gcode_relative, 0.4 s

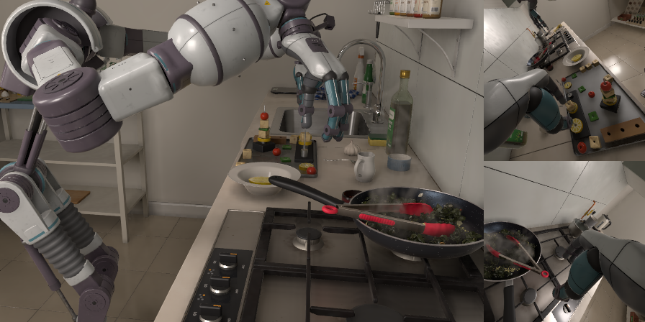R 627 -655 269, -3 -1 -100, 25 -97 1, 76, tips 21 10 153, 30 106 155, 5 106 155. L 797 77 169, -2 -2 -100, 16 99 -3, 20, tips 21 -30 153, 22 -87 155, 8 -54 92. Base. Camera 355 -1470 480, 14 94 -32, 99 -15 0

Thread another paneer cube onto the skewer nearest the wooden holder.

T1 G91 G1 X0.0 Y0.0 Z0.0 A0.0 B0.0 C0.0 S76.5
T2 G91 G1 X-1.4 Y48.1 Z-48.2 A-0.2 B-6.0 C-11.1 S19.6
